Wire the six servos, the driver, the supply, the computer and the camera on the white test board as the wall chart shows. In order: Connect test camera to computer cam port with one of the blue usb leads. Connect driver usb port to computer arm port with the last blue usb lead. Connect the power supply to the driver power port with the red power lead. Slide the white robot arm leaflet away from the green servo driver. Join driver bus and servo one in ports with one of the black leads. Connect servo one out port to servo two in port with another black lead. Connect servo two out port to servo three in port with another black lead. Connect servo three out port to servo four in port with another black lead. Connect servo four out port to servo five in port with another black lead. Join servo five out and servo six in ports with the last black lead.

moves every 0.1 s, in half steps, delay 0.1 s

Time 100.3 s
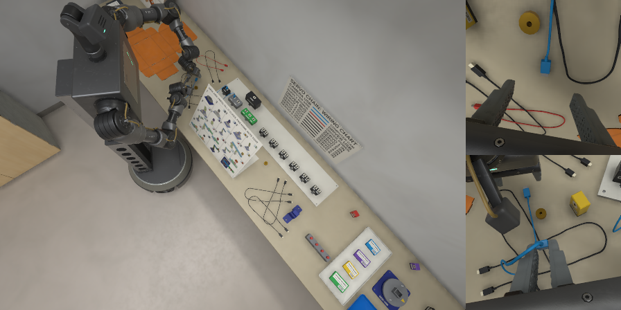C571 R450846475519581556595500468015e429807369 L456862516516593533410500543072e426762542

L502510506493496505500
L502520512486494507500
L504530516478490510500
L505534513472488510500
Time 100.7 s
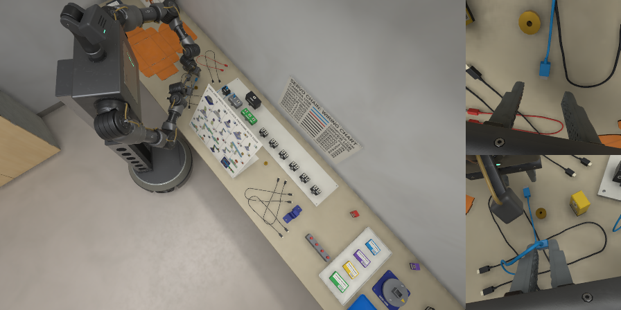C571 R450846475519581556595500468015e429807369 L456864518511596527409500540042e425761544

L504536511470488511500
L503536508472488510500
L504534505474488510500
L503530501477490508500
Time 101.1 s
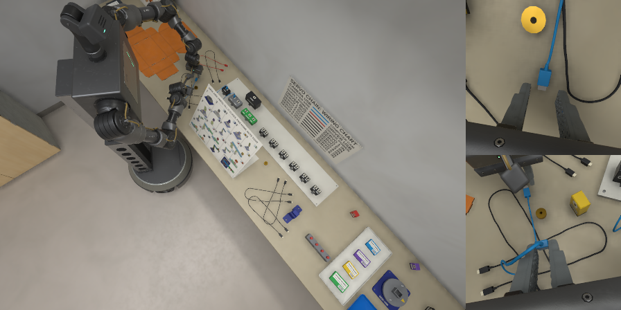C571 R450846475519581556595500468015e429807369 L457872520502600508405500532033e421762546

L501526502
L500522500
L498516501
L499512498
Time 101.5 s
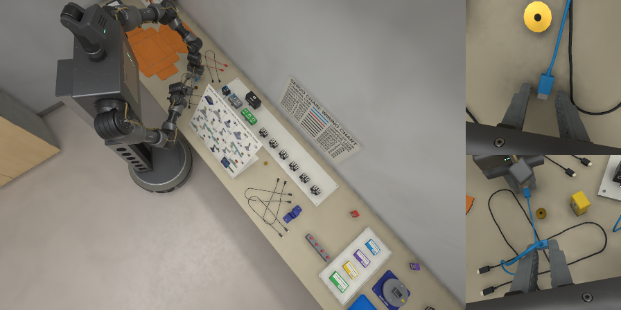C571 R450846475519581556595500468015e429807369 L457877520499600500404499529033e420764545

hold
hold
hold
L500500500498500501467
hold
